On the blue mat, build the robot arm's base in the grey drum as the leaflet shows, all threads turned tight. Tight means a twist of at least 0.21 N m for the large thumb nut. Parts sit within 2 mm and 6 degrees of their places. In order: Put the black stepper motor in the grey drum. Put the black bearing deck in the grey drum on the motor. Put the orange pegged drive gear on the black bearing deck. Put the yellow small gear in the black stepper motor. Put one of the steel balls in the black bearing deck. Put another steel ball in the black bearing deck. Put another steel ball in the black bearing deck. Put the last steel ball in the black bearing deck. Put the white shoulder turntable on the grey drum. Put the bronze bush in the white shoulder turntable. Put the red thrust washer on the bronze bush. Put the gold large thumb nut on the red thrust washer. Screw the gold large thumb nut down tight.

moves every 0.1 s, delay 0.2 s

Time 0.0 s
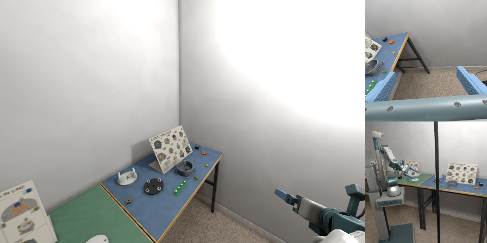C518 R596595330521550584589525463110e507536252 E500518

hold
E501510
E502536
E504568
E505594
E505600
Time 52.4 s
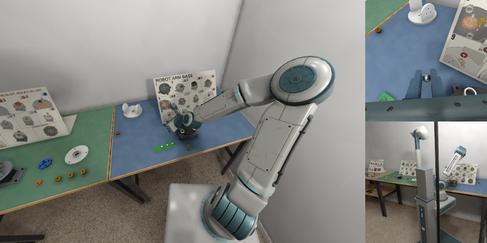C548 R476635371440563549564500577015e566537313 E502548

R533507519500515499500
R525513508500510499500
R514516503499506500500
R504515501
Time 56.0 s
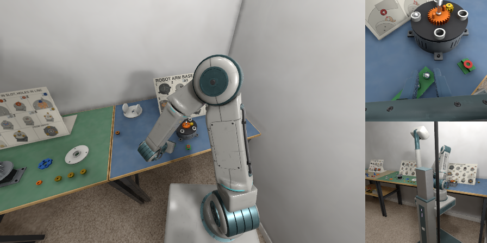C548 R484649348527571565592500461027e520536315 E502548

R502509503
R500504501
hold
hold
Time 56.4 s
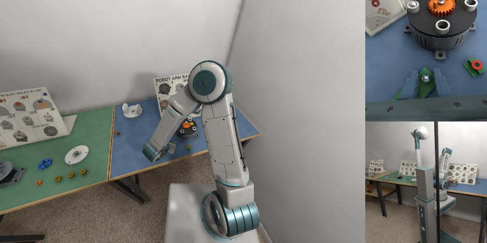C548 R485656350527571565592500461027e518542323 E502548

R501500500500500500485
hold
hold
hold
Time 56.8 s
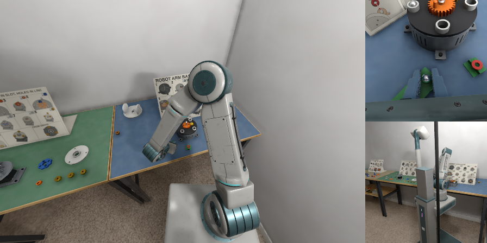C548 R485656350527571565592500461015e518542323 E502548

R500498500
R500490500
R501481501
R506470508501501500500
R512464517501502500500
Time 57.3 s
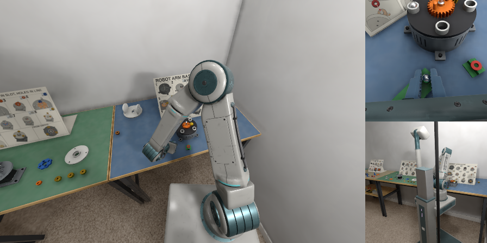C548 R486655350527571565592500461015e519541321 E502548

R521464523501503500500
R528470525500502500500
R528486522
R524501516499500500500e515499498
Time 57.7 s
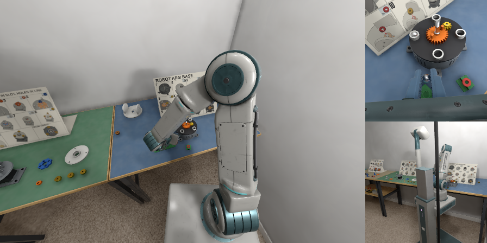C548 R491641356529571565591500459015e528531309 E502548

R513511509
R505513503
R500509500
hold
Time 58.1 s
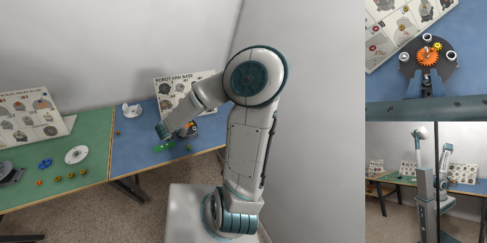C548 R500639363529572563591500458015e534529306 E502548

hold
hold
R500500500500500500509
hold
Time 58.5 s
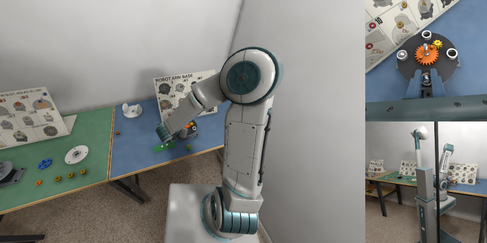C548 R500641363529571564591500458015e534530309 E502548

hold
hold
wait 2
R497490497
R491482492500500500503
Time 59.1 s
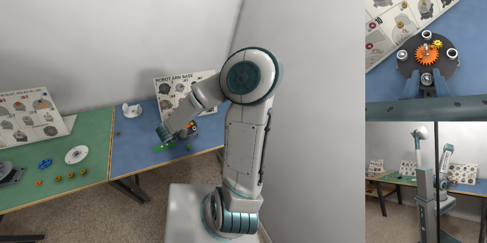C548 R500641363529571564591500458024e534530309 E502548

R478491481
R466507472
R460516469500499500500
R461517469500498500500
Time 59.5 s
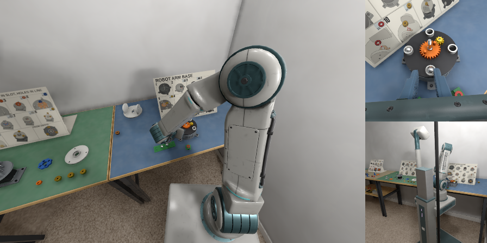C548 R494638358529571564591500458027e532528305 E502548

R467515472500498500500
R475512478
R486506488500499500500
R496502496
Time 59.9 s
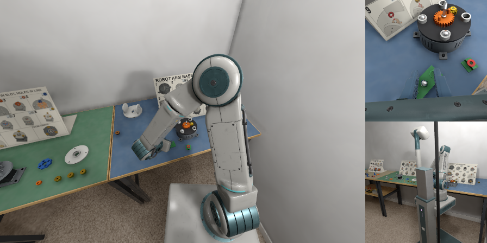C548 R479644345528571565592500461027e520535313 E502548

hold
hold
R503513505499500500500e499509514
R505525510
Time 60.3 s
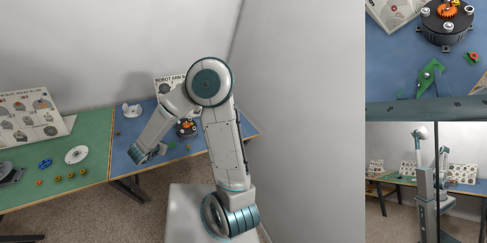C548 R476645343527571565592500461027e516537314 E502548

R505527511
R503519507
R502509503500500501500
hold
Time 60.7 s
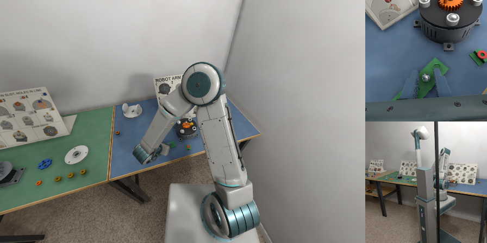C548 R478654347527572564592500461027e514542321 E502548

R500500500
hold
R500500500500500500485
hold
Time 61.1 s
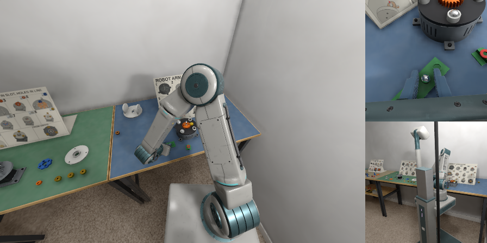C548 R478656347527572564592500461027e513544323 E502548

hold
hold
R500498500
R500490500
R502480501
